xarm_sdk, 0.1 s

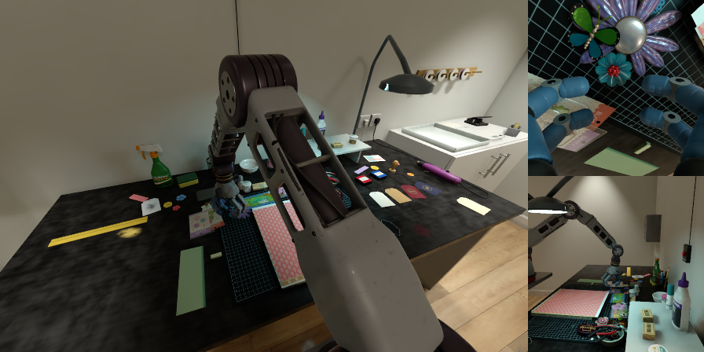R 879 102 777, -20 2 -98, -71 -70 13, 48, tips 18 -32 131, 18 32 131, -18 32 131, -18 -32 131. Camera 316 160 1337, 78 -28 -56, -34 -94 0
arm.set_servo_cartesian([878.6, 102.4, 776.5, 172.4, 8.8, -46.5])
arm.set_gripper_position(320)
arm.move_thumb(18.4, -31.7, 130.6)
arm.move_index(18.4, 31.9, 130.8)
arm.move_middle(-18.4, 32.1, 130.6)
arm.move_ring(-18.4, -31.8, 130.8)

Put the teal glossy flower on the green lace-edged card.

arm.set_servo_cartesian([879.4, 99.5, 771.9, 172.1, 9.2, -46.6])
arm.set_gripper_position(324)
arm.move_thumb(18.4, -31.9, 131.3)
arm.move_index(18.4, 32.7, 130.5)
arm.move_middle(-18.4, 31.9, 131.3)
arm.move_ring(-18.4, -32.0, 130.9)
